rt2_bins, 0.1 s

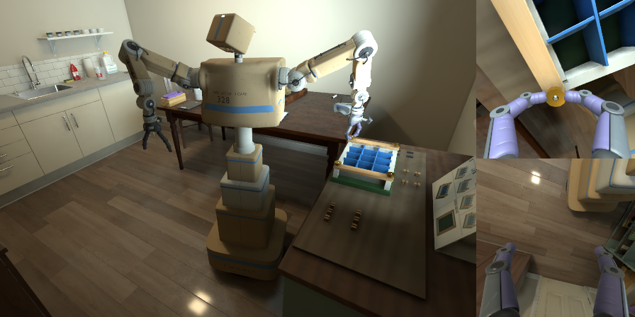R 295 -367 148, 0 0 -100, 0 100 0, 126, tips 0 -74 146, 0 74 147. L -89 577 96, 0 0 -100, 79 -61 0, 22, tips 0 20 129, 0 -19 129. Base. Camera 1261 384 713, -82 -28 -49, -29 96 -6

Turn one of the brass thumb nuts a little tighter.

0 128 128 128 128 128 128 0 128 128 128 128 128 128 128 128 128 128 128 109 241 128 128 128 128 128 128 128 128 128
